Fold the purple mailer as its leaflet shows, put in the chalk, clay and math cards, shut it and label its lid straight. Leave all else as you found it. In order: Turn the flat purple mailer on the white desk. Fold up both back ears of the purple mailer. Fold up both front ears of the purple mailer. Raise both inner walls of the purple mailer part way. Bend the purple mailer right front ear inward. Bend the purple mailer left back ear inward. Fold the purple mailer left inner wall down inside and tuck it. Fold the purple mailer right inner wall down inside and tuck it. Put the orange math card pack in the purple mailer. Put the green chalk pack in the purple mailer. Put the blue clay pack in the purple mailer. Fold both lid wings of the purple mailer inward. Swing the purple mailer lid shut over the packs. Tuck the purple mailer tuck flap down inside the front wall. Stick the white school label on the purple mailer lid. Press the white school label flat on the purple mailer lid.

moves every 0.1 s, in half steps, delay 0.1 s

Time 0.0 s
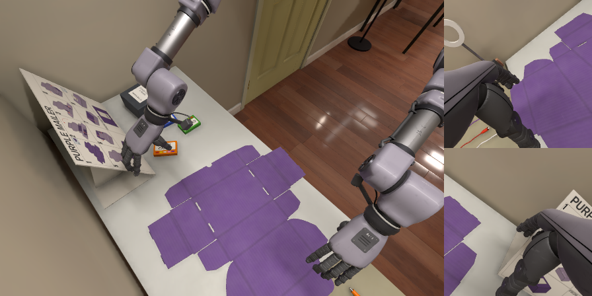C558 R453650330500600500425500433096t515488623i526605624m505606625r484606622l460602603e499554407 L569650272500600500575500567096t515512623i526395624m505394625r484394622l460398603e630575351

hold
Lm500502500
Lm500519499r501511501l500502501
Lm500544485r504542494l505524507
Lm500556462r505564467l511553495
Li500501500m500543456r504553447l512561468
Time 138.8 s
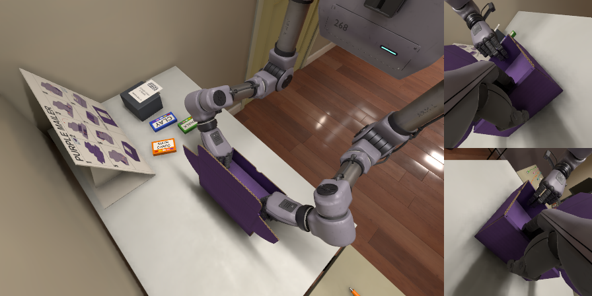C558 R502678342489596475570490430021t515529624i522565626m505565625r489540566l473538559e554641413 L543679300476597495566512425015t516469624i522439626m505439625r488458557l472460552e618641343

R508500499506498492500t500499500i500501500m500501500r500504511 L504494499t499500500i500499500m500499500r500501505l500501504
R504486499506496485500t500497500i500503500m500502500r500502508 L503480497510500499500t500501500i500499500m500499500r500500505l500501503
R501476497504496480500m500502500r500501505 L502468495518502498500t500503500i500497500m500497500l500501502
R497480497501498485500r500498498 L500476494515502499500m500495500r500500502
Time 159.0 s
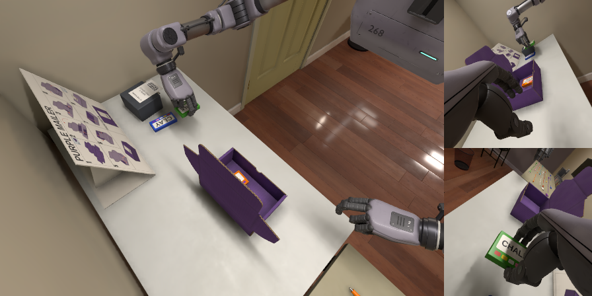C558 R472660390502600497565497424048t515515624i523578625m505578625r488543556l472540551e518609454 L589648290470594517582534455052t514487624i524420626m505419625r489460566l473462559e691626307

hold
hold
R516500478499502498500
R532498451497504499500
R546498429497506499500
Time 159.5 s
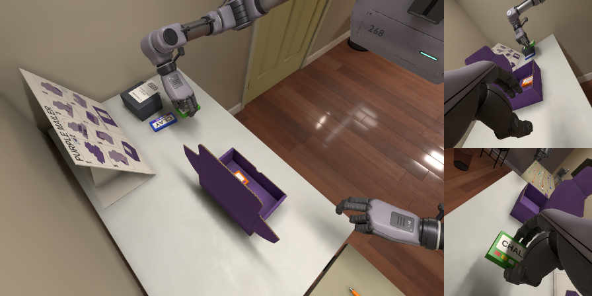C558 R473660388503600497564496424048t515515624i523578625m505578625r488543556l472540551e519610453 L588648290470594517582534455052t514487624i524420626m505419625r489460566l473462559e691626307

R555500420497508497500
R559500412497508497500
R561498412495506498500
R562498409495506498500
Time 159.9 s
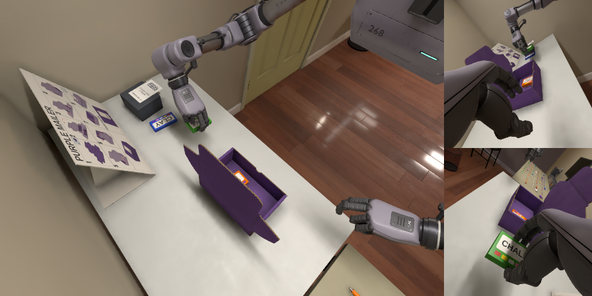C558 R485660371504600495560494420048t515515624i523578625m505578625r488543556l472540551e525621444 L589648290470594517582534455052t514487624i524420626m505419625r489460566l473462559e691626307

R560498410497508497500
R559498412497508499500
R559498412496508499500
R561498412495508498500
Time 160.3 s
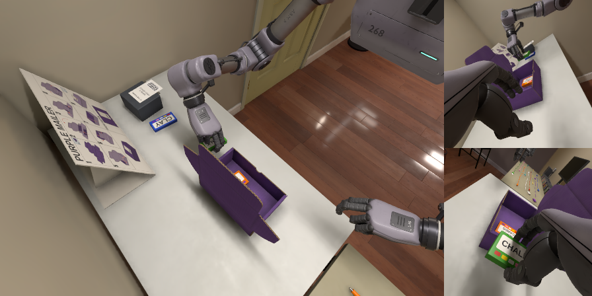C558 R498660351505600492556490418048t515515624i523578625m505578625r488543556l472540551e537633426 L589648289470594516582534455052t514487624i524420626m505419625r489460566l473462559e691626307

R559500412497506497500
R555508420
R546520431500498500500
R533542453504490505500
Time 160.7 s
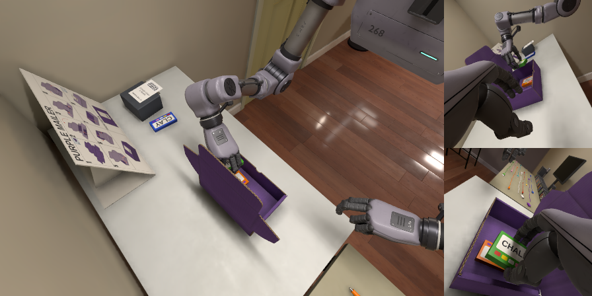C558 R511660332507599489552487415048t515515624i523578625m505578625r488543556l472540551e553638403 L589648289470594516582534455052t514487624i524420626m505419625r489460566l473462559e691626307

R517560475509484508500
R507566489509482508500
R501562497508484506500
R501552502505490502500
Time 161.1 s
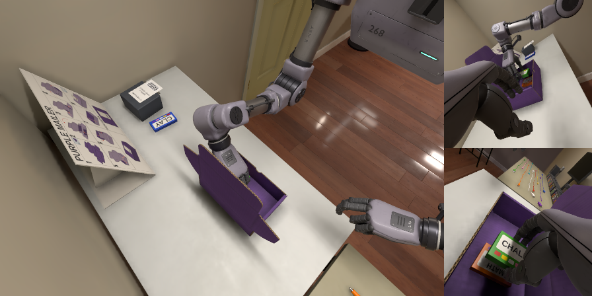C558 R515672325504600495561494421048t515515624i523578625m505578625r488543556l472540551e560637392 L589648289470594516582534455052t514487624i524420626m505419625r489460566l473462559e691626307

R500536500
R498518501
hold
hold
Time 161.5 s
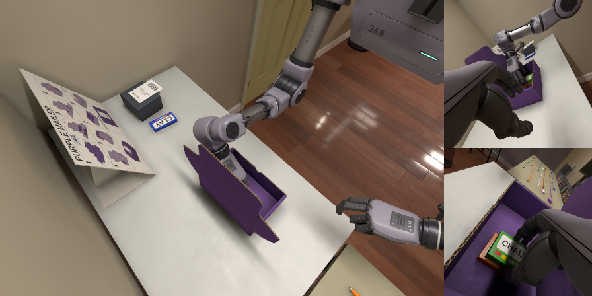C558 R515681325503600497564496423048t515515624i523578625m505578625r488543556l472540551e559637391 L589648290470594517582534455052t514487624i524420626m505419625r489460566l473462559e691626307

hold
Rt501504500i500497500m500498500
Rt501500500i500500501m500499500
Rt500499500i500501500m500501500
hold
Rt499499500i500501500m500502500
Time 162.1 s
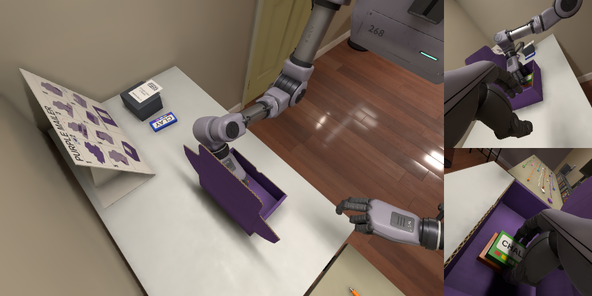C558 R515680325503600497564496423050t515514625i523579626m505579626r488543556l472540551e559637391 L589648289470594517582534455052t514487624i524420626m505419625r489460566l473462559e691626307

Ri500502500
Rt500495500i500505500m500505500r500500501
Rt500492500i501508500m500508500r500498505l500499504
Rr500497506l501497505
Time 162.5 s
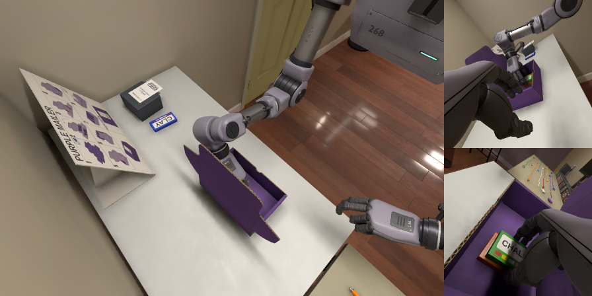C558 R515680325503600497564496423054t514513625i524581626m505581626r488543556l472540551e559637391 L589648289470594517582534455052t514487624i524420626m505419625r489460566l473462559e691626307

Rr500497507l501498506
Rr500499506l500499505
Rl500500504
hold
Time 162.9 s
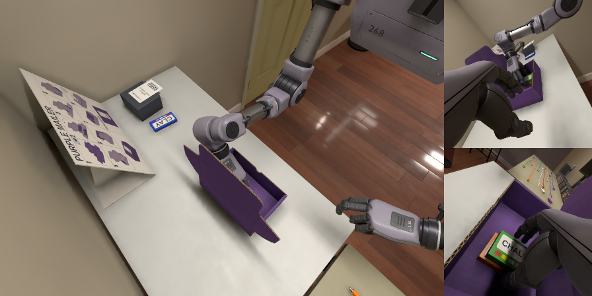C558 R515680325503600497564496423067t514506625i524588626m505588626r489539563l473538557e559637391 L589648289470594517582534455052t514487624i524420626m505419625r489460566l473462559e691626307

Rt501500500
R500478500497506499500r500500501
R500440500492514496500
R499414503491520492500
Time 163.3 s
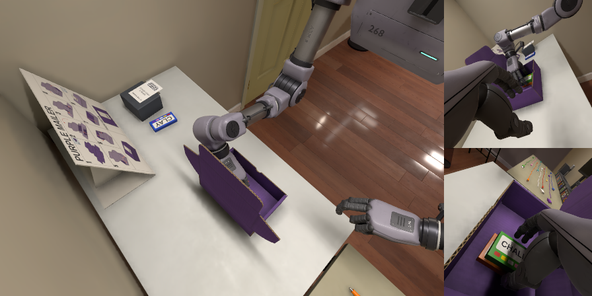C558 R515679325503600496563495422068t515505625i524588626m505588626r489540566l473538559e560637391 L589648289470594517582534455052t514487624i524420626m505419625r489460566l473462559e691626307

R499404503489522491500
R481426519492518494500t500496500i500504500m500504500
R454466545
R431494566502504499500t500497500
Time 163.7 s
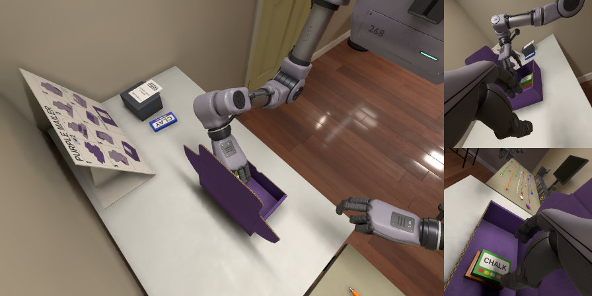C558 R514660327506599488550487415069t515505625i524589626m505589626r489540566l473538559e557638397 L589648289470594517582534455052t514487624i524420626m505419625r489460566l473462559e691626307

R425500570503502501500
R425502570503500501500
R426502569503500501500
R427500571503502501500
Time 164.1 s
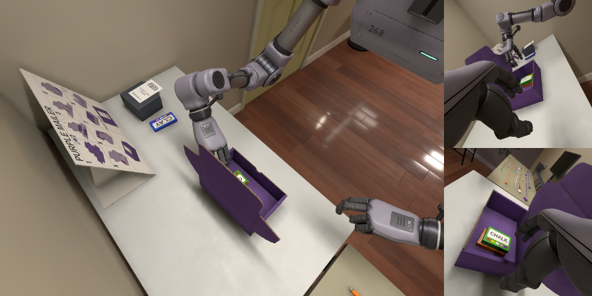C558 R499660341505599490549489414075t515502625i525592626m505592626r489540566l473538559e541635415 L589648290470594517582534455052t514487624i524420626m505419625r489460566l473462559e691626307

R428500569503502501500
R427502571503500501500
R426502569503500501500
R426500568503500503500
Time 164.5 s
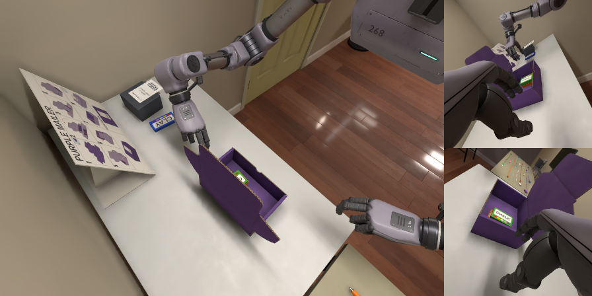C558 R483660357505600492549491413075t515502625i525592626m505592626r489540566l473538559e527626431 L589648289470594517582534455052t514487624i524420626m505419625r489460566l473462559e691626307

R426500569503502503500
R426502569
R428502569503500501500
R426500569505500502500
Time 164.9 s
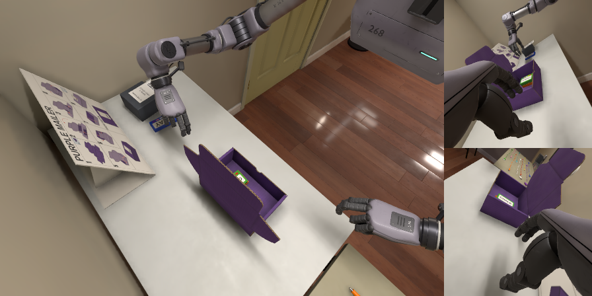C558 R467660372503600494548493413075t515502625i525592626m505592626r489540566l473538559e518617439 L589648290470594517582534455052t514487624i524420626m505419625r489460566l473462559e691626307

R428500569
R435510562503502503500
R447528550
R467544532503500501500
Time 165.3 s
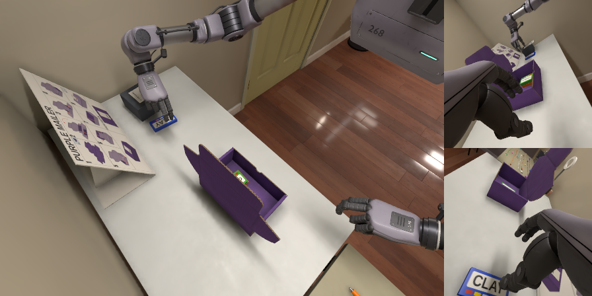C558 R451661387502600496547495412075t515502625i525592626m505592626r489540566l473538559e510610438 L588648290470594517582534455052t514487624i524420626m505419625r489460566l473462559e691626307

R487554511
R498546501
R502522499
hold
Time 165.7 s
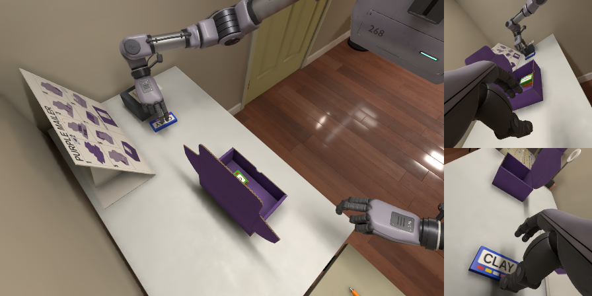C558 R447671392502600496547496412075t515502625i525592626m505592626r489540566l473538559e508609430 L589648289470594516582534455052t514487624i524420626m505419625r489460566l473462559e691626307

hold
hold
R499534498500498500500
R499566496
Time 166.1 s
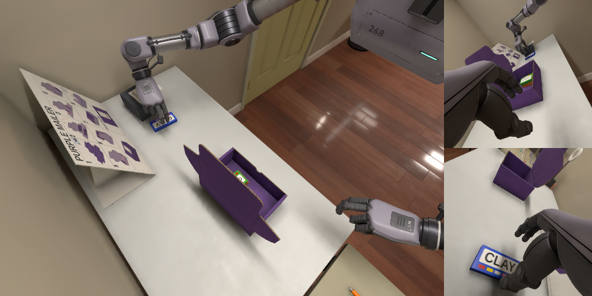C558 R447671392502600497548496412075t515502625i525592626m505592626r489540566l473538559e508610430 L589648289470594517582534455052t514487624i524420626m505419625r489460566l473462559e691626307

R500566494500498500500
R501550497
R500524500
R500508500
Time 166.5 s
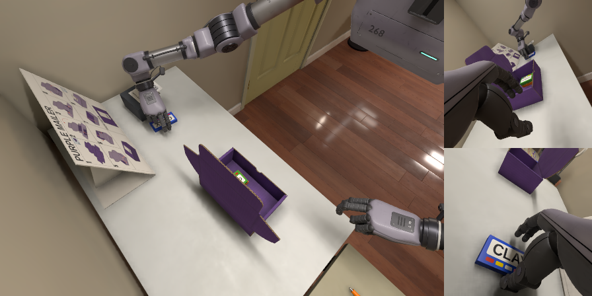C558 R447684391502600496549496413075t515502625i525592626m505592626r489540566l473538559e505608419 L589648289470594516582534455052t514487624i524420626m505419625r489460566l473462559e691626307

hold
Rt500501500m500498500
Rt500505500i500497500m500495500
Rt500508500i499494500m500492500
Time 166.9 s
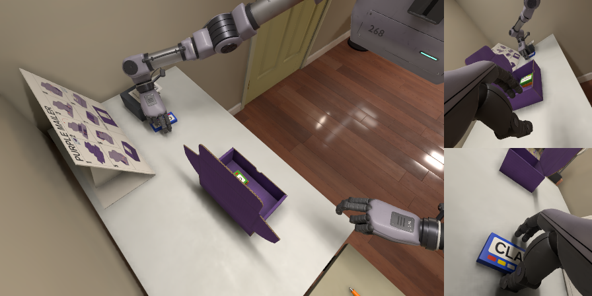C558 R447685391502600497549496413074t515502625i525592626m505591626r489540566l473538559e504607418 L589648289470594517582534455052t514487624i524420626m505419625r489460566l473462559e691626307

Rt500511500i499491500m500490500
Rt500511500i499491500m500489500
Rt500498500i499491500m500488500
Ri499490500m500488500
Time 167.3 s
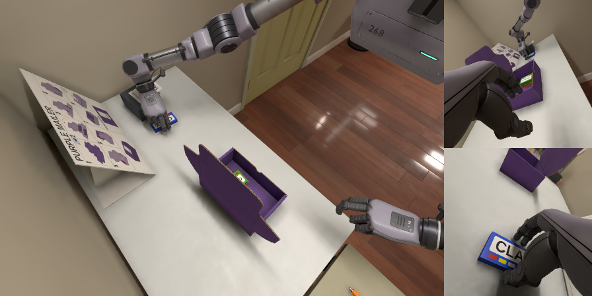C558 R447685391502600497549496413053t515512625i524582626m505579626r489540566l473538559e504607418 L589648290470594517582534455052t514487624i524420626m505419625r489460566l473462559e691626307

Ri499489500m500489500
Ri499489499m500501499
Rm500504499
Ri499493500
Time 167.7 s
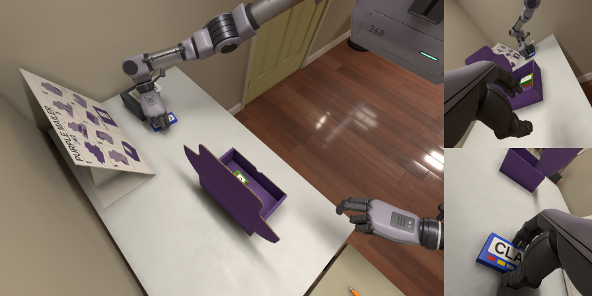C558 R447685391502600497549496413049t515507625i522569626m505572626r489540566l473538559e504607418 L589648289470594517582534455052t514487624i524420626m505419625r489460566l473462559e691626307

Rt500502500i500499500m500497500
Rt500507500i500497499m500493499r500500498l500500499
Rt500511500i500497499m500492499r500500497l500500497
Rt501509500i500496499
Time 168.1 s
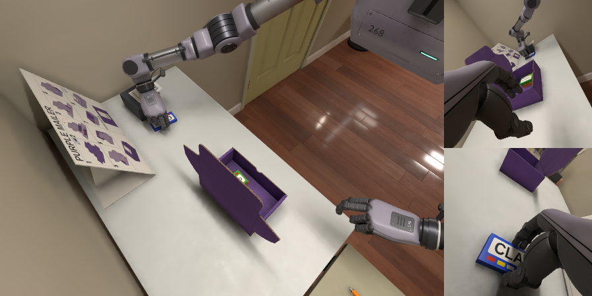C558 R447685391502600497549496413046t515508625i522568625m505571625r489540565l473538559e504607418 L589648290470594517582534455052t514487624i524420626m505419625r489460566l473462559e691626307

Rt501510499i499494498m500495499r500500497
Rr500500497l500500498
Rl500500498
Ri500494499r500500497l500500498
Rl500501498
Rr500501497l500501498
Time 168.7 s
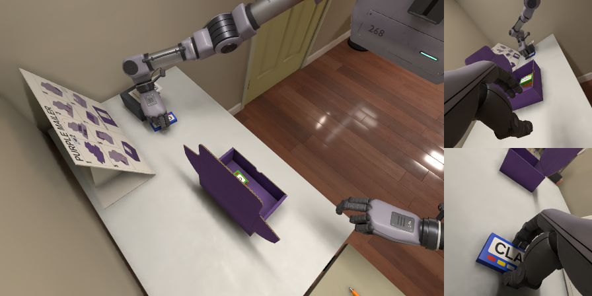C558 R447685391502600497549496413045t515508624i522567625m505569625r489540561l473538555e504607418 L589648289470594517582534455052t514487624i524420626m505419625r489460566l473462559e691626307

hold
Rr500501498l500501498
hold
R500494500
R498474501r500501499l500501499
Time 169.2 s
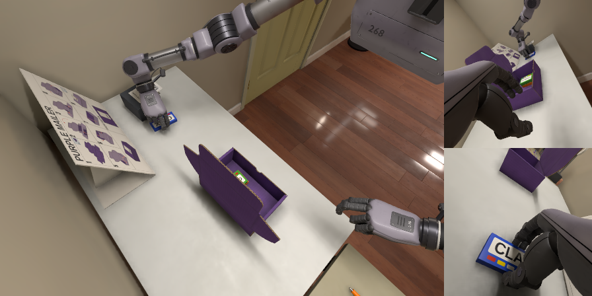C558 R447685391502600497549496413045t515508624i522567625m505569625r488541557l472539552e504607418 L589648289470594517582534455052t514487624i524420626m505419625r489460566l473462559e691626307

R498450501
R500432500
R500420500
R500416500
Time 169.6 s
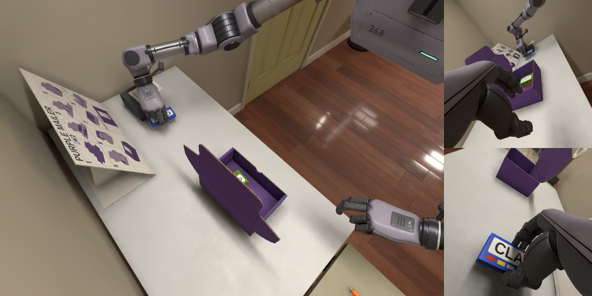C558 R447675391501600497549497413045t515508624i522567625m505569625r488542556l472540551e507610427 L589648290470594517582534455052t514487624i524420626m505419625r489460566l473462559e691626307

R500420500
R500452500
R500482500
hold
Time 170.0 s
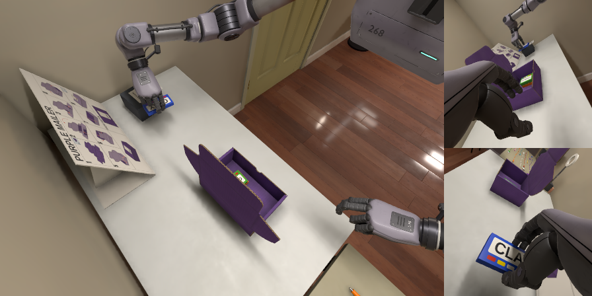C558 R447660391501600497549497413045t515508624i522567625m505569625r488542556l472540551e507608435 L589648290470594517582534455052t514487624i524420626m505419625r489460566l473462559e691626307

hold
hold
hold
R521500480
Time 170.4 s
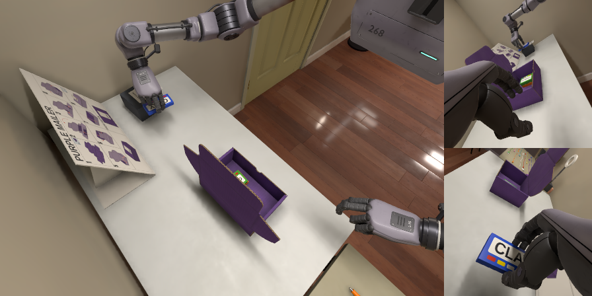C558 R447660391502600497549496413045t515508624i522567625m505569625r488542556l472540551e507607435 L589648290470594517582534455052t514487624i524420626m505419625r489460566l473462559e691626307

R543498460
R564500440497500499500
R573500429495500498500
R580498424
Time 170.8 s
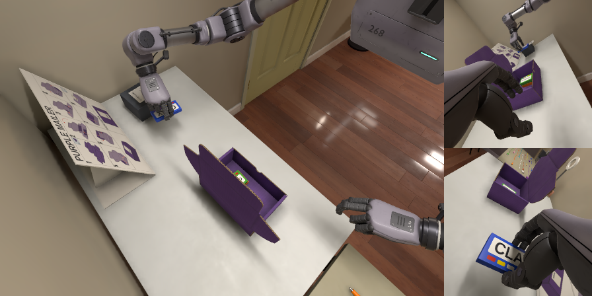C558 R457660381502600496549495413045t515508624i522567625m505569625r488542556l472540551e512612438 L589648290470594517582534455052t514487624i524420626m505419625r489460566l473462559e691626307

R580498424497500497500
R582498424
R578498425497498497500
R579498422495498498500
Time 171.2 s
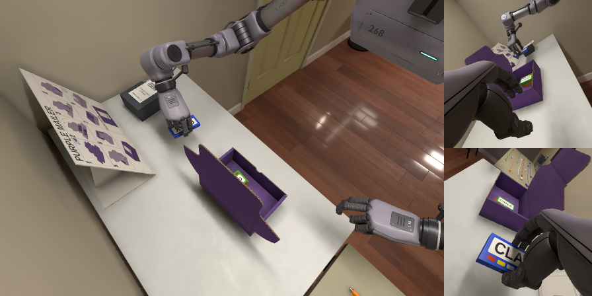C558 R474660365503600494549493413045t515508624i522567625m505569625r488542556l472540551e521621436 L589648290470594517582534455052t514487624i524420626m505419625r489460566l473462559e691626307

R579500422495500498500
R579500427497500497500
R578498425497500497500
R578498425
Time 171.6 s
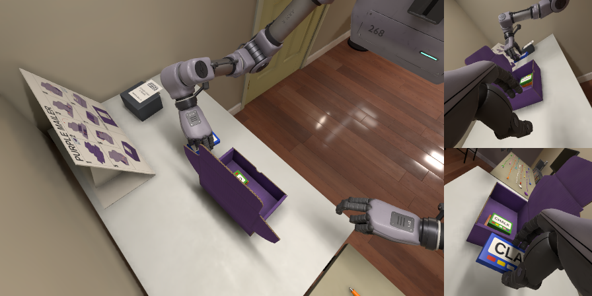C558 R492660348505599491549490414045t515508624i522567625m505569625r488542556l472540551e533631424 L589648290470594517582534455052t514487624i524420626m505419625r489460566l473462559e691626307

R578498425497498499500
R577500427497498499500
R572504431497496499500
R552524448503490501500
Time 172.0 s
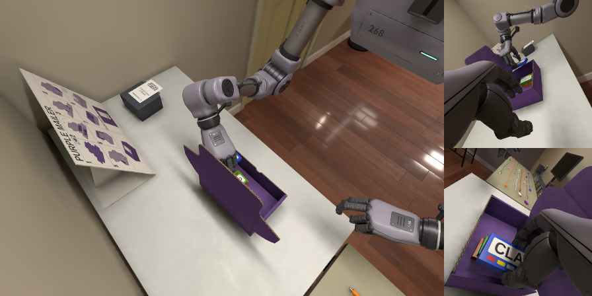C558 R509660331506599489550487414045t515508624i522567625m505569625r488542556l472540551e549638405 L589648289470594516582534455052t514487624i524420626m505419625r489460566l473462559e691626307

R535544465508482506500
R517554482509478508500
R506556494509478508500
R500550500
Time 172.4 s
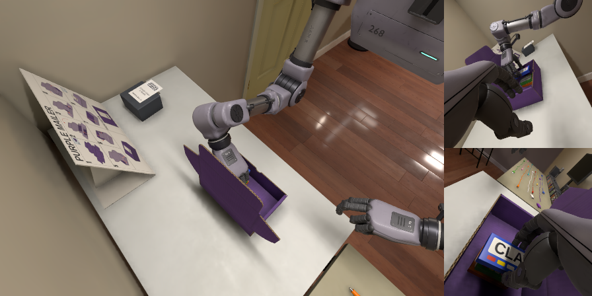C558 R516670325504600495561494421045t515508624i522567625m505569625r488542556l472540551e559637391 L589648289470594516582534455052t514487624i524420626m505419625r489460566l473462559e691626307

R498534501503496501500
R499518503
hold
hold
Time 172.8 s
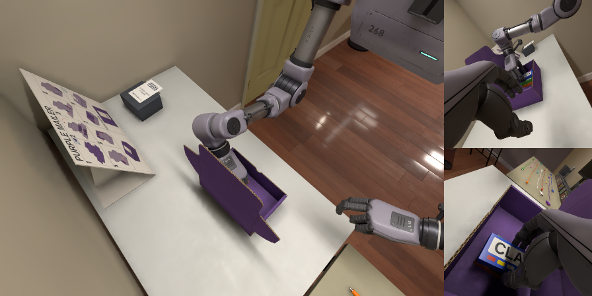C558 R515676325503600497564496424045t515508624i522567625m505569625r488542556l472540551e559636390 L589648290470594517582534455052t514487624i524420626m505419625r489460566l473462559e691626307

R500500500t500508500i500496499m500497499r500501500
Rt500503500i500499500m500499500
Rt500499500i500501500m500501500r500499500
Rr500499500
Rt500499500i500501500m500501500
Rt500499500i500501500m500501500
Rt500497500i500503500m500503500
Rt500495500i501508500m500509500r500499503l500499502
Rt500493500i501515500m500515500r500499505l500499504
Rt500496500i501515500r500498506l500499504
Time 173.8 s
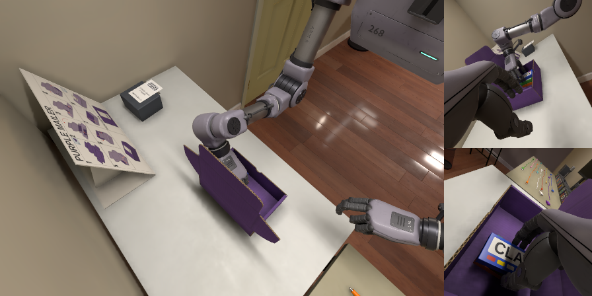C558 R515676325503600497564496423053t515504624i523572625m505574625r488541557l472540551e559637390 L589648289470594517582534455052t514487624i524420626m505419625r489460566l473462559e691626307

Rt500499500m500508500r500499506l500499505
Rt500502500r500500505l500499504
Rt500503500l500499504
Rt500504500
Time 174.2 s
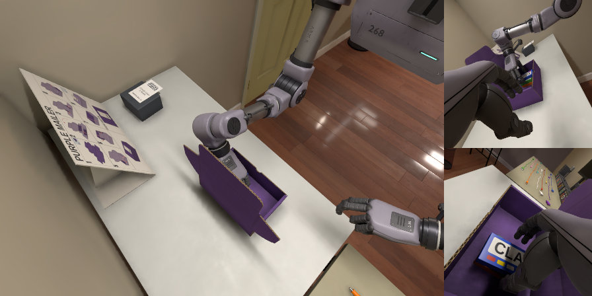C558 R515676325503600497564496423070t515501624i524586626m505586625r489540564l473538557e559637390 L589648289470594517582534455052t514487624i524420626m505419625r489460566l473462559e691626307

R500494500500502500500r500500501
R500468500495510498500t500503500
R498438501490518495500t500503500
R497424503489522493500
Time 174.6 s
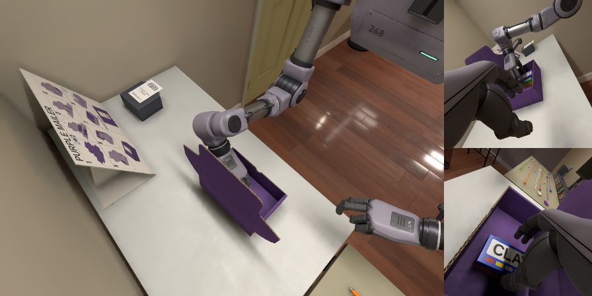C558 R516673325503600496562495422067t515505624i524586626m505587625r489540566l473538559e560637391 L589648289470594517582534455052t514487624i524420626m505419625r489460566l473462559e691626307

R499428503490522491500
R501458502494514494500
hold
hold
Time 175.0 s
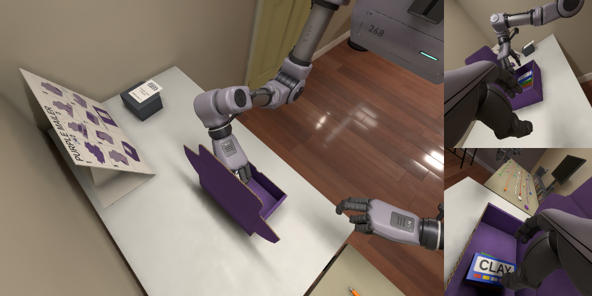C558 R515659325507599488550486414065t515507624i524586626m505587625r489540566l473538559e559638395 L589648290470594517582534455052t514487624i524420626m505419625r489460566l473462559e691626307

hold
hold
hold
B500495500
B499483500
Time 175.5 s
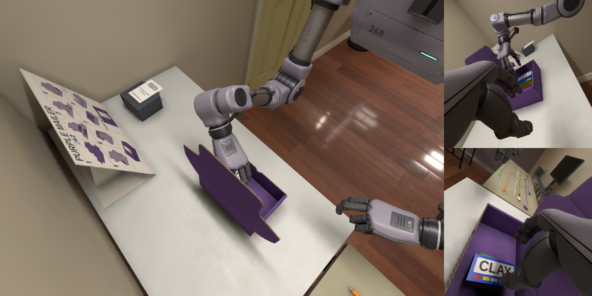C558 R515659325507599488549486414065t515507624i524586626m505587625r489540566l473538559e559638395 L589648289470594517582534455052t514487624i524420626m505419625r489460566l473462559e691626307

B499468500
B498458500
B498460501
B499472501
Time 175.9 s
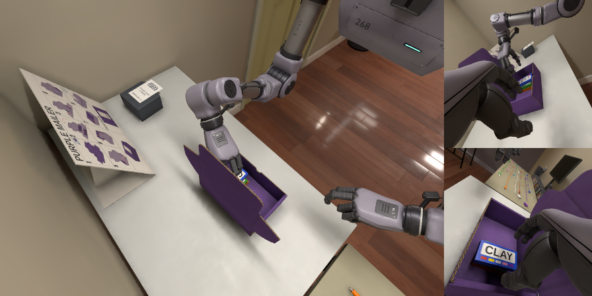C558 R507659334507599488549486414065t515507624i524586626m505587625r489540566l473538559e551638404 L581648298470594517582535455052t514487624i524420626m505419625r489460566l473462559e683626315

B500488500
hold
hold
hold
